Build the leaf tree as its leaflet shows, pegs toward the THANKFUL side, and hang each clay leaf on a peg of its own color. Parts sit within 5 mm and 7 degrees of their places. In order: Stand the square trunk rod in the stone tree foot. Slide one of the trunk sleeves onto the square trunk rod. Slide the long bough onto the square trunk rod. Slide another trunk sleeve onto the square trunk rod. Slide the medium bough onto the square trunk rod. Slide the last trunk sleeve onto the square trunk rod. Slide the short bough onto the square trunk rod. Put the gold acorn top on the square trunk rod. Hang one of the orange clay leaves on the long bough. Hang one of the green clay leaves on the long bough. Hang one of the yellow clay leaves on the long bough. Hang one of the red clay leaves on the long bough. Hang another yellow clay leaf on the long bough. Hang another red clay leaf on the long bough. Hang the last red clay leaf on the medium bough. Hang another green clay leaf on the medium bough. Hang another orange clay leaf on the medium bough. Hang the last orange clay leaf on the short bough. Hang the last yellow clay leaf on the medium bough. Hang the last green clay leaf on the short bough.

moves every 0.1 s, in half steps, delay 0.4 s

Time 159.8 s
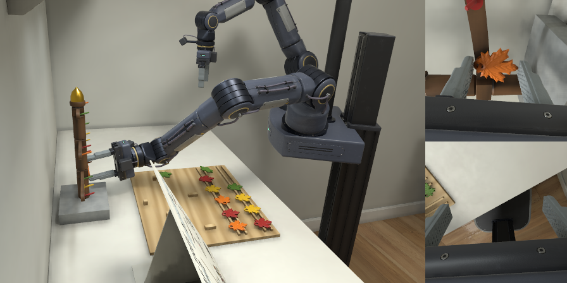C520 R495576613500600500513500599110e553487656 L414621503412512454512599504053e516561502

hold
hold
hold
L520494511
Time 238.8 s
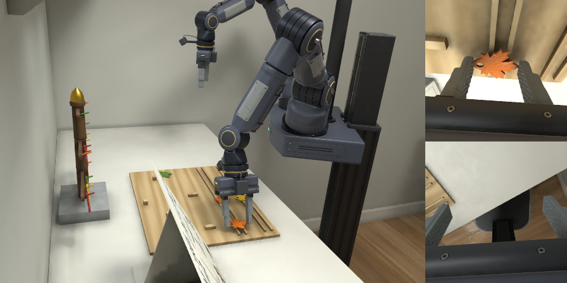C520 R495576613500600500513500599110e553487656 L524638468510594467595501531053e552513488

L433470500490500534500
L433470500490500534500
L431470501491500536500
L434468501489500537500
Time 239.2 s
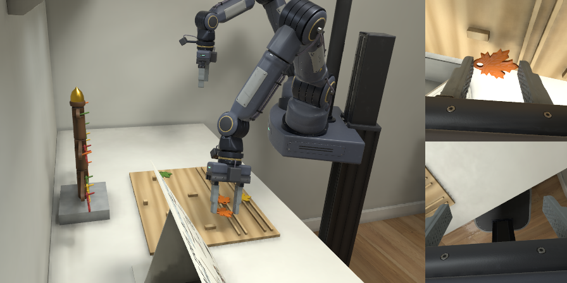C520 R495576613500600500513500599110e553487656 L512630468492592461593520530053e554507492

L434468501488500535500
L434468501490500534500e508526477
L434466499488500535500
L437466499488500535500
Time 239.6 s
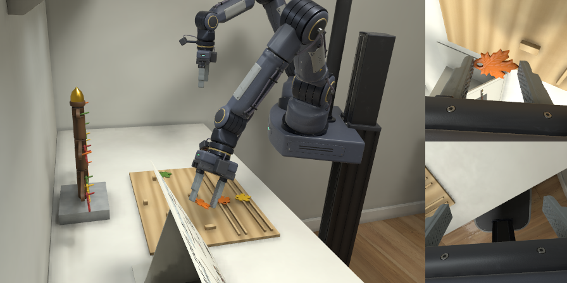C520 R495576613500600500513500599110e553487656 L497624468470584455585546528053e555507492

L434466501490502534500
L434466501488500535500
L434464501488500535500
L433462504490500534500
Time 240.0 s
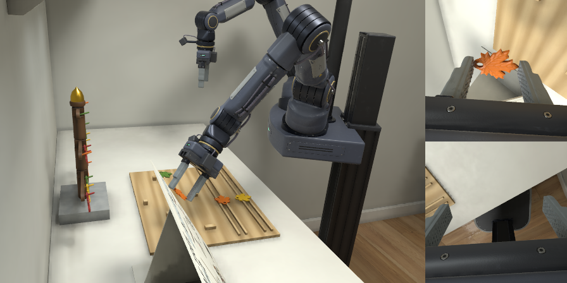C520 R495576613500600500513500599110e553487656 L482617468450569448570568523053e556512488

L427458505490500534500e477550484
L423456507488500535500e471554487
L420454509488500535500
L415452510490502534500
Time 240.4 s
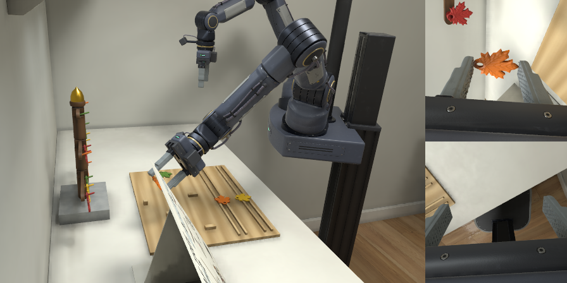C520 R495576613500600500513500599110e553487656 L469611468436553444553583517053e554519484

L420456505489500529500
L425462498492500526500
L443476489496500516500
L466490485
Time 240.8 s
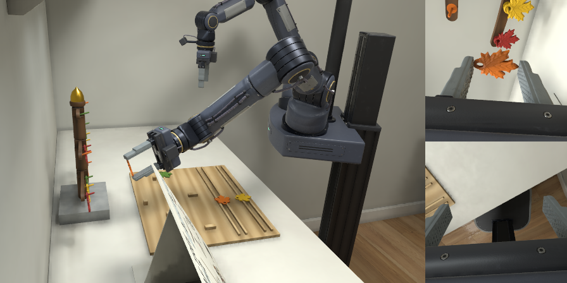C520 R495576613500600500513500599110e553487656 L450601469425527440527596509053e547530481

L485496490
hold
hold
hold
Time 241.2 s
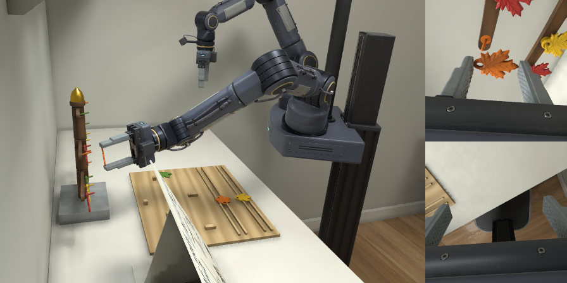C520 R495576613500600500513500599110e553487656 L435594467422512439512599505053e539538483

hold
L492502498497502499500
L482504497
L479504496
L479502496
L482502497
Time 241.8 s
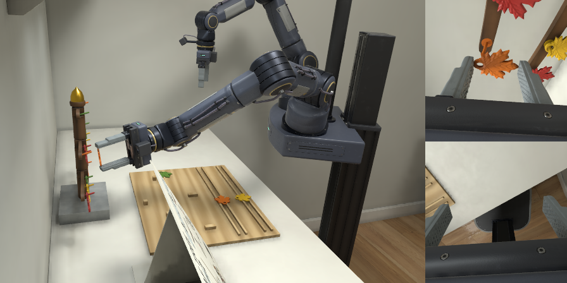C520 R495576613500600500513500599110e553487656 L433594466422513439512599505053e538538484

L485502497
L494500497
hold
L503496501
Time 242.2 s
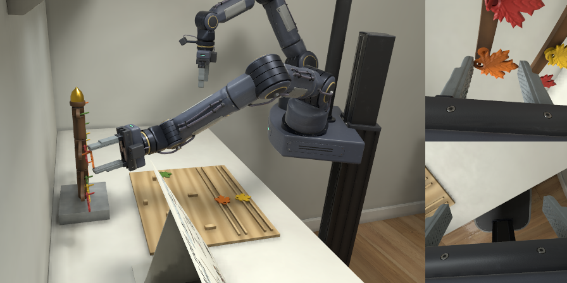C520 R495576613500600500513500599110e553487656 L429596465421512439513599504053e536541485

hold
hold
hold
hold
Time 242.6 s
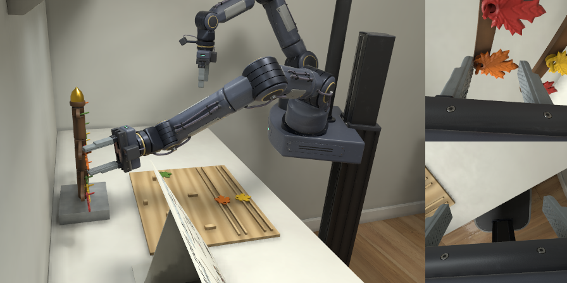C520 R495576613500600500513500599110e553487656 L426596464421512440513599504053e534543485

L502496503
hold
hold
hold
L503496501500500500510
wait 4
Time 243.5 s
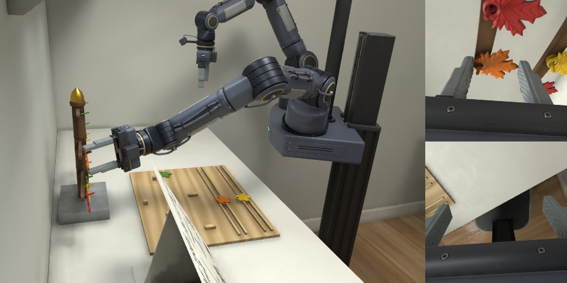C520 R495576613500600500513500599110e553487656 L426596464421512440513599504053e534543485

hold
hold
hold
hold
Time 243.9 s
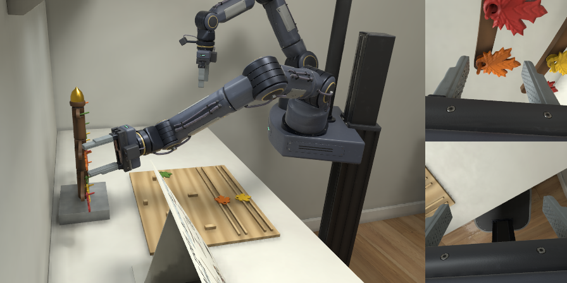C520 R495576613500600500513500599110e553487656 L426596464421512440513599504063e534542485

L520496514
L538494529502498499500
L557496539508494498500
L570504540516490495500e524476490
L570512533524484493500
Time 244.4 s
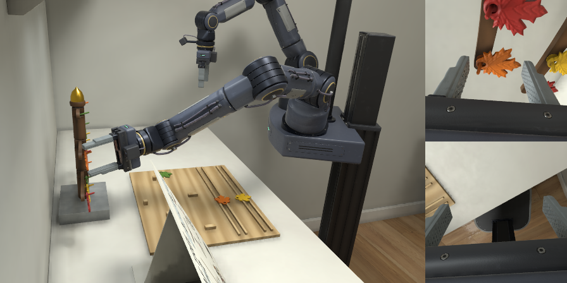C520 R495576613500600500513500599110e553487656 L426596464421512440513599504063e534542485

L564520523527480491500
L560524520529480490500
L558524520529478490500
L559524519531478489500
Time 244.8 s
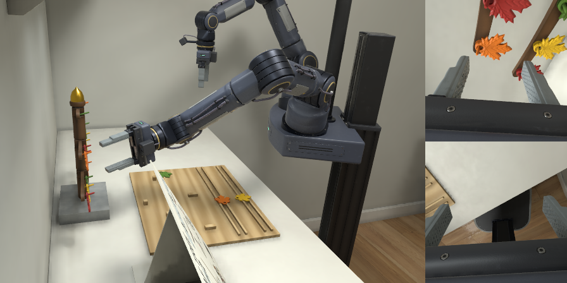C520 R495576613500600500513500599110e553487656 L437596472424518438514598510063e539537484

L559522521532480491500
L559522521530480492500e520494491
L559522521529478490500
L560524523529478490500
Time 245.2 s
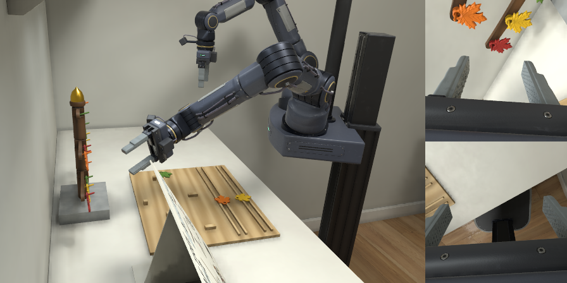C520 R495576613500600500513500599110e553487656 L451602476436537433518592534063e542533483

L560524523531478489500
L560522523531480489500
L560520523530480492500
L559522526530480492500e526498489
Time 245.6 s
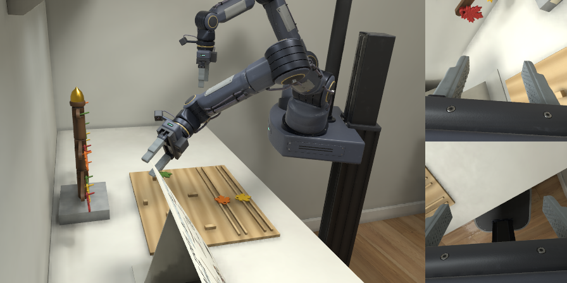C520 R495576613500600500513500599110e553487656 L463607481450556435517581557063e546530482

L559522526529480490500e527502487
L559522526529480490500e528500488
L561520525531478489500e531500489
L559520526531478489500
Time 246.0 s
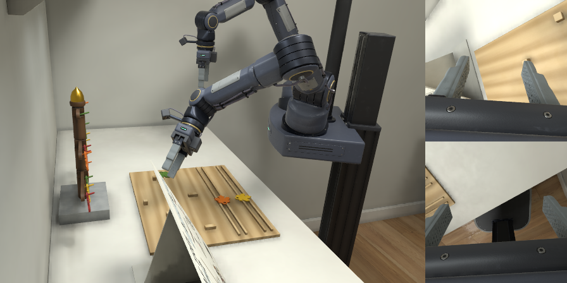C520 R495576613500600500513500599110e553487656 L476612485464574443512564576063e552527480

L560520528532480491500
L560520528530480492500
L560520528529480490500
L558518529531480489500e538516485
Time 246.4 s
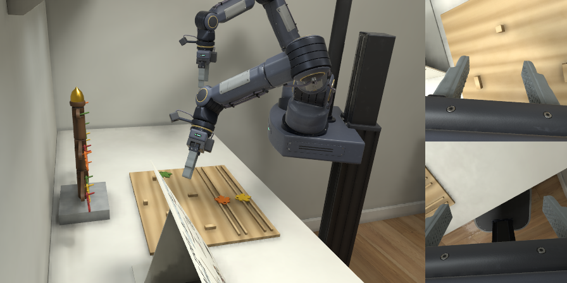C520 R495577613500600500513500599110e553487656 L489617491478587457503545589063e558527478

L558520529531480489500
L554522526529480490500
L549522525526482492500
L533528518516488495500
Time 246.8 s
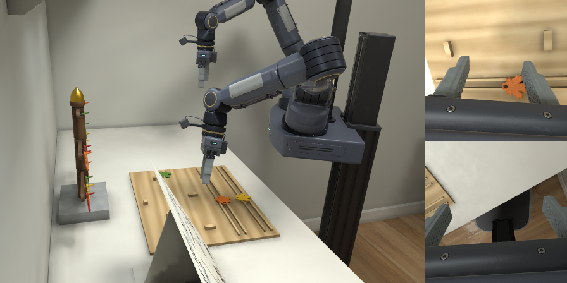C520 R495576613500600500513500599110e553487656 L501622496490596475490524597063e566527475

L517532509508496498500
L505520504
L503506501
hold
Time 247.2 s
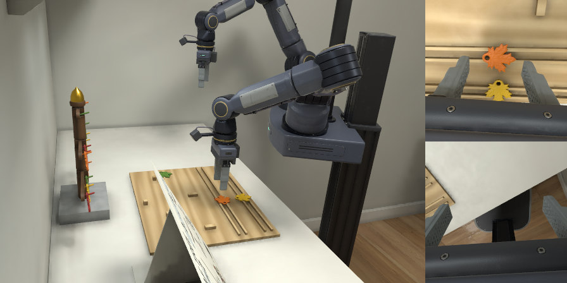C520 R495576613500600500513500599110e553487656 L513627502499600496477503597063e575531472

hold
L501516502500498500500
L501532502e493530492
L503536501e493534492
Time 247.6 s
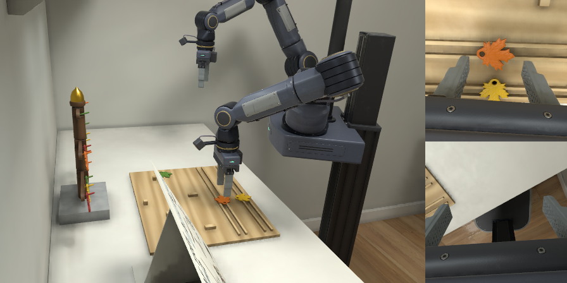C520 R495576613500600500513500599110e553487656 L515632503500600500475500597063e575534471

L503530501e493526495
L501516502e494514497
hold
hold
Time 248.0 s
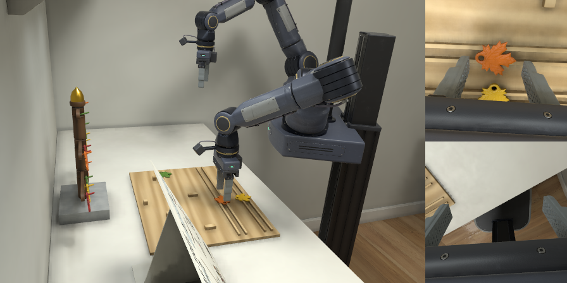C520 R495577613500600500513500599110e553487656 L515637503500600500474500597063e574538471

L503498501498500501486
hold
L503498501500500500500
hold
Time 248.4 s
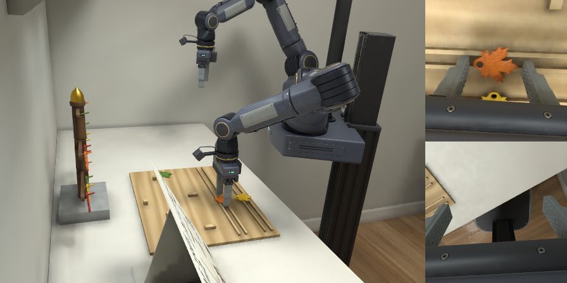C520 R495576613500600500513500599110e553487656 L515640503500600500474500597063e573541470

hold
L501498502500500500494
hold
hold
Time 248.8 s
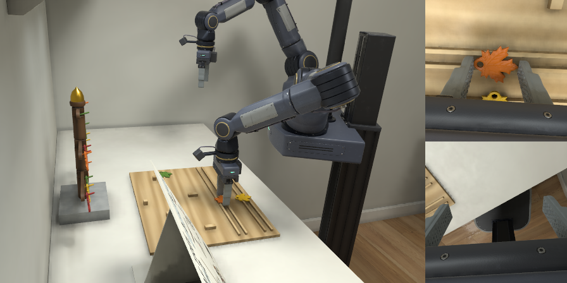C520 R495576613500600500513500599110e553487656 L515640503500600500474500597053e573541470

L501478502498502501500
L494458501495504503500
L478454501488510507500
L462458501478516510500e470474513
L453464499473518513500
L452468500473520513500
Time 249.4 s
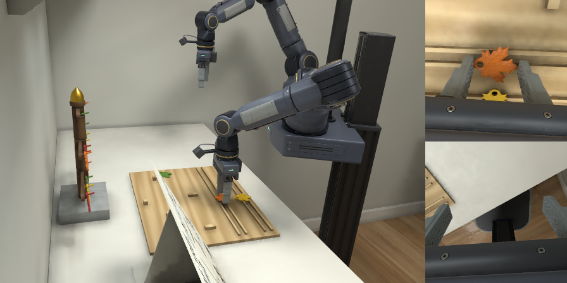C520 R495576613500600500513500599110e553487656 L515637503500600499475501597053e573539470

L453468499473520513500
L452468500471522514500
L452468500471522514500e461492516
L452468500471520514500e462498515
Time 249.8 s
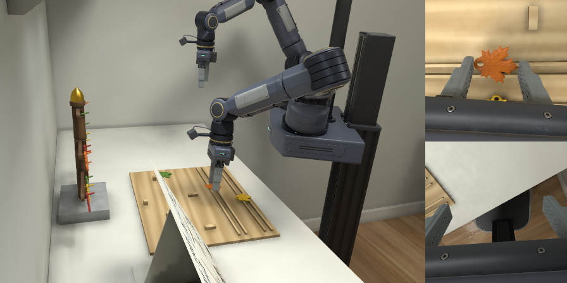C520 R495576613500600500513500599110e553487656 L507629503492599485485513598053e568533473

L452468500471520514500e462498515
L450466501471520514500e462494518
L451466503473520513500e465498516
L451464503473522513500e470498515
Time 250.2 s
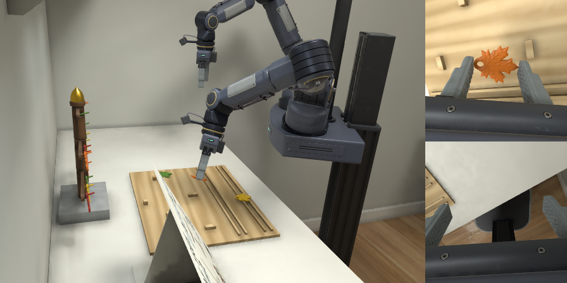C520 R495576613500600500513500599110e553487656 L495622503476591465499535593053e559529477

L446462503471522514500e470498515
L448462502471522514500e471496517
L448460502473522513500e476496514
L446458503475522512500e481498511
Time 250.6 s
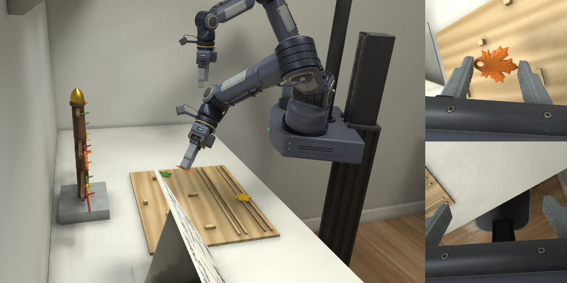C520 R495576613500600500513500599110e553487656 L483615503461579452509555583053e551528480

L444456503475524512500
L442454504473524513500
L442454504474524515500
L442452504474526515500
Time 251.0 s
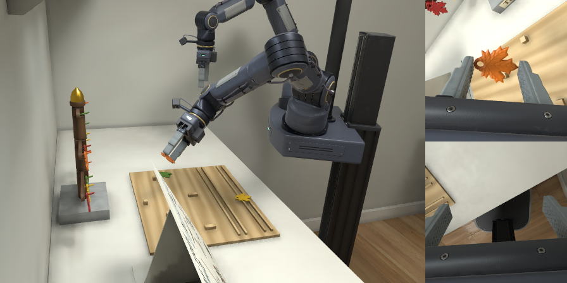C520 R495576613500600500513500599110e553487656 L471607503445563445515572568053e545527484

L441450502475526512500
L440450505477524511500
L440448505475526512500
L439446506475526512500e498500501
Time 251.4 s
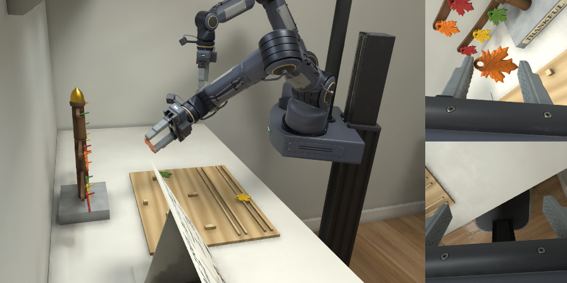C520 R495576613500600500513500599110e553487656 L458597503429546446518585549053e542526486

L440448505475526512500
L440450505476526514500
L438452504478526513500
L437458499480522509500
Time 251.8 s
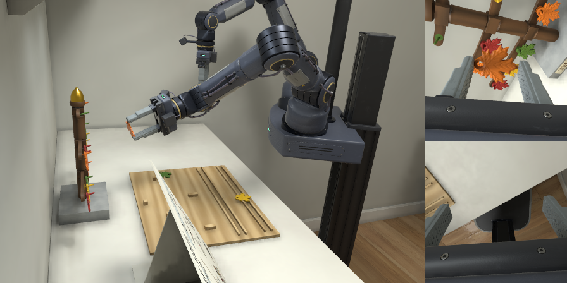C520 R495576613500600500513500599110e553487656 L444586504416530454518594528053e541524488

L446472494487512505500
L459488494497506502500
L480496498
hold
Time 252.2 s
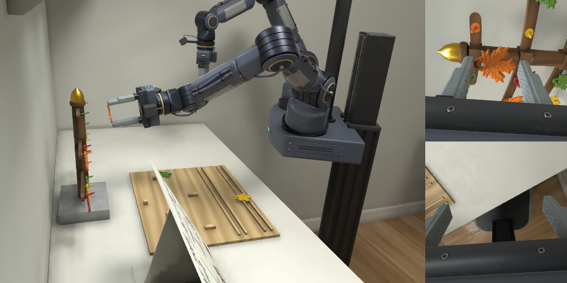C520 R495576613500600500513500599110e553487656 L430576504407515466513599508053e540524489

hold
hold
hold
L493498508498500501500
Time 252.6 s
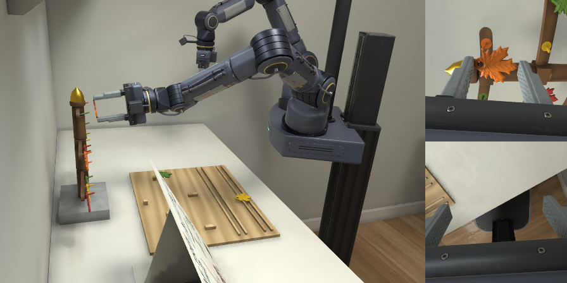C520 R495576613500600500513500599110e553487656 L422574503405512470511599504053e537526489

L483498514
L481500511
L482502506
L484504500
L485502497
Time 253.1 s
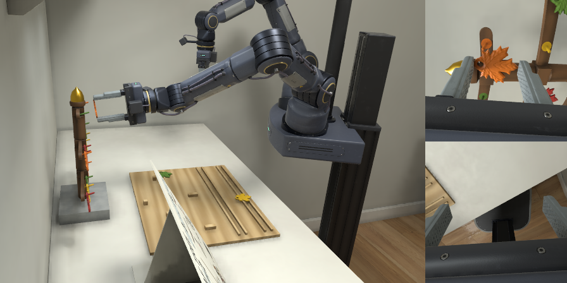C520 R495576613500600500513500599110e553487656 L421574503405512470511599504053e537527490

L486500496
L489500497
hold
hold
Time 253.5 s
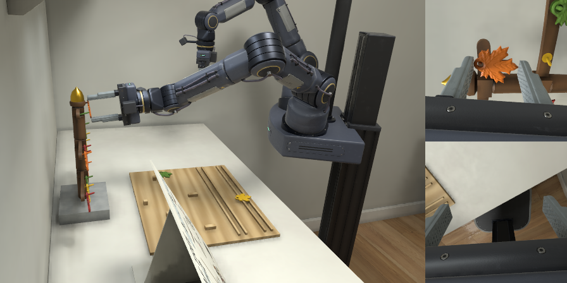C520 R495576613500600500513500599110e553487656 L417575504405512470511599504053e533529491

hold
L503496501501500502510
hold
hold
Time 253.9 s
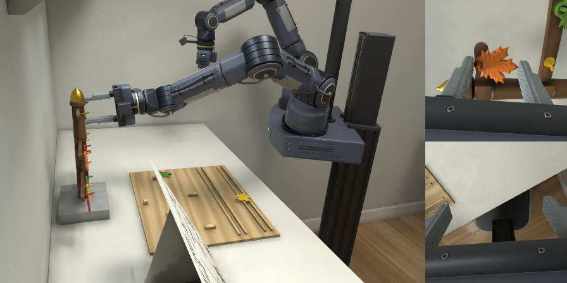C520 R495576613500600500513500599110e553487656 L414576503405512470511599504053e532530492

hold
hold
hold
hold
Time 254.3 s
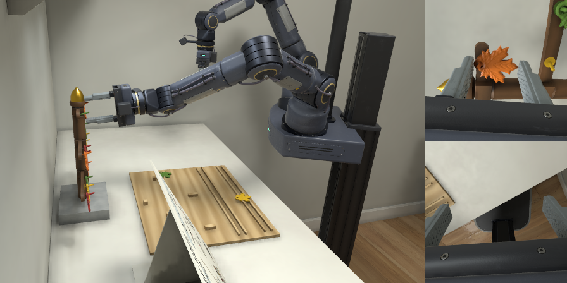C520 R495576613500600500513500599110e553487656 L414576503405511470510599504053e532531492

hold
hold
hold
hold
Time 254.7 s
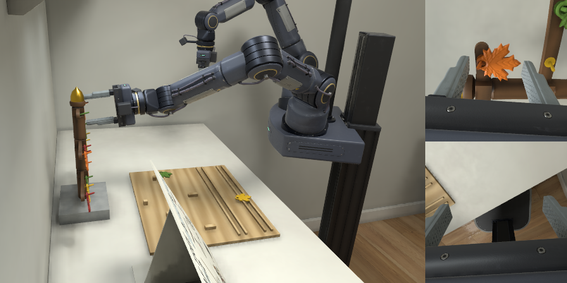C520 R495576613500600500513500599110e553487656 L414576503405511470510599504063e532531492

L501498502
L498500501504498502500
L498500501505498501500
L498500501505498501500
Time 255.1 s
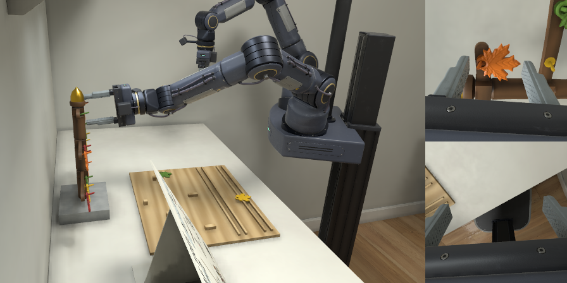C520 R495576613500600500513500599110e553487656 L414576503405511470510599504063e532531492

L498498501506498503500
L499500503
L501498502503500501500
hold
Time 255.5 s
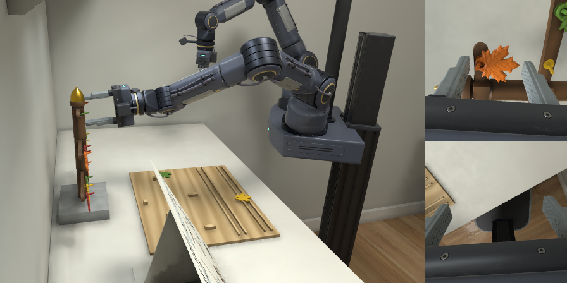C520 R495576613500600500513500599110e553487656 L413576503405511469510599507063e531531492

hold
L503498501500500500486
hold
hold
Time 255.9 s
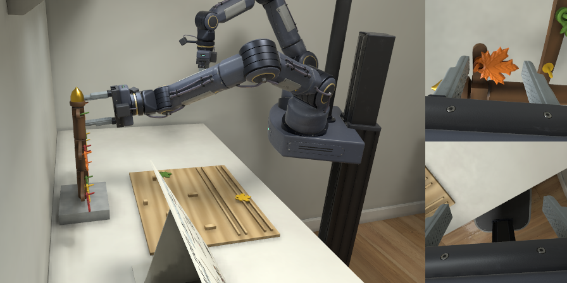C520 R495576613500600500513500599110e553487656 L413576503406511469508599510063e531533492

hold
hold
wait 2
L504496502498500501494
hold
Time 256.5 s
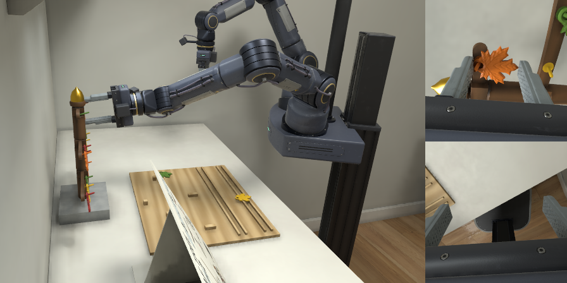C520 R495576613500600500513500599110e553487656 L413576503406511469508599510053e531533491

hold
L501498502
hold
L503496501
L504494502499500498500
L504494502498500497500
L504496502496502498500
